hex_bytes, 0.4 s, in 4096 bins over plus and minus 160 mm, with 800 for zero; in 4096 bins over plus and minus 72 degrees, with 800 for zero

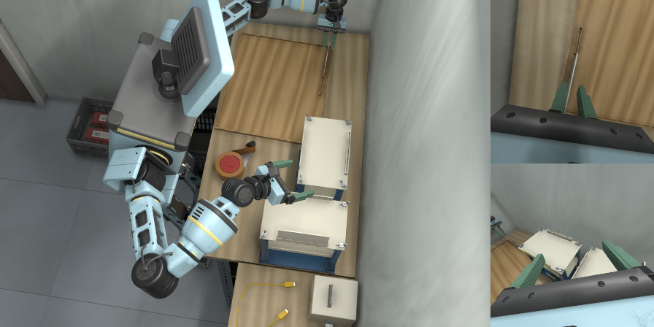R 126 1367 662, 83 40 38, 46 -12 -88, 110. L 300 1654 1395, -6 94 -33, -98 1 21, 20. Base. Camera 1778, -2 89 46, 100 2 0

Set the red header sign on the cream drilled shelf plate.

6AF7B571E9068D864C00F7D68078187F880780CD1E800800800
